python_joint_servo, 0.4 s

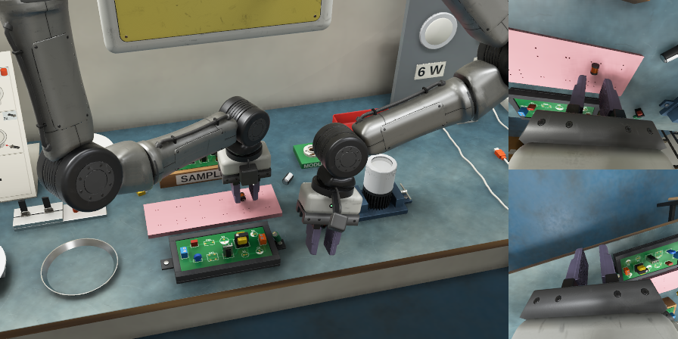R joints -17 48 -90 122 -2 -63 -87, -114 -152 920, -24 20 -95, 9 98 18, 22. L joints -16 2 -61 95 -13 -85 62, 105 -66 868, 1 0 -100, 1 -100 0, 25. Torso joints 603. Base. Camera -817 129 1703, 75 -17 -64, -23 -97 0
right.servo_j([-0.295, 0.834, -1.563, 2.131, -0.041, -1.100, -1.520])
right.gripper.move(0.022)
left.servo_j([-0.272, 0.034, -1.063, 1.658, -0.227, -1.489, 1.076])
left.gripper.move(0.025)
torso.move(0.603)
base.move(0.000, 0.000, 0.000)

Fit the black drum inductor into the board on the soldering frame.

left.servo_j([-0.263, 0.029, -1.054, 1.584, -0.222, -1.424, 1.082])
